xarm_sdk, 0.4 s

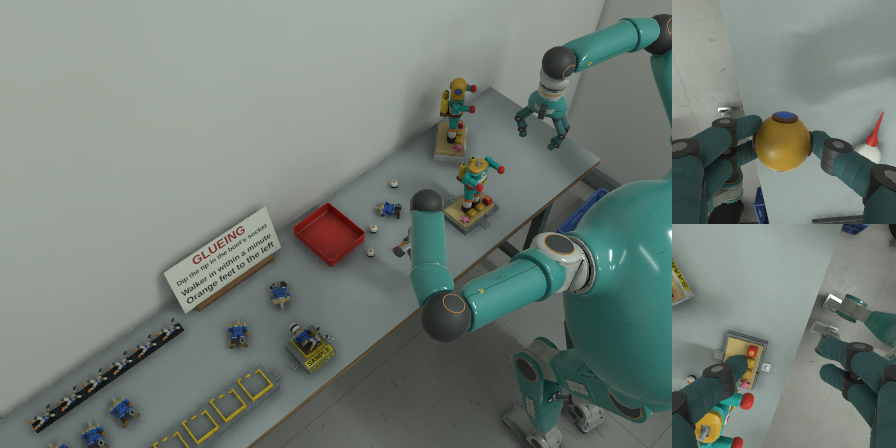R 397 -12 240, 0 -2 -100, -88 -47 1, 58, tips 0 -38 146, 12 37 146, -12 37 147. L 333 389 81, 0 -1 -100, 100 -4 0, 36, tips 0 27 145, 12 -25 147, -12 -26 147. Base. Camera -356 1027 1475, 52 -31 -80, -54 -84 -3
right.set_servo_cartesian([396.5, -12.5, 240.1, 179.6, -0.8, -62.1])
right.set_gripper_position(390)
right.move_thumb(0.0, -38.2, 145.7)
right.move_index(11.5, 36.9, 146.4)
right.move_middle(-11.5, 36.8, 146.6)
left.set_servo_cartesian([332.9, 388.6, 81.2, -179.8, 0.3, 87.6])
left.set_gripper_position(240)
left.move_thumb(0.0, 27.3, 145.2)
left.move_index(11.5, -24.8, 146.5)
left.move_middle(-11.5, -26.0, 146.7)
base.move(0.0, 0.0, 0.0)

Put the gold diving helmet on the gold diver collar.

right.set_servo_cartesian([396.8, -12.5, 239.9, 179.6, -0.8, -62.1])
right.set_gripper_position(393)
right.move_index(11.5, 36.5, 146.4)
right.move_middle(-11.5, 36.5, 146.9)
left.set_servo_cartesian([378.4, 350.9, 117.9, -179.8, 0.2, 103.6])
left.set_gripper_position(142)
left.move_thumb(0.0, 17.1, 142.3)
left.move_index(11.5, -18.6, 144.7)
left.move_middle(-11.5, -18.6, 144.8)
base.move(0.1, 0.1, 0.0)
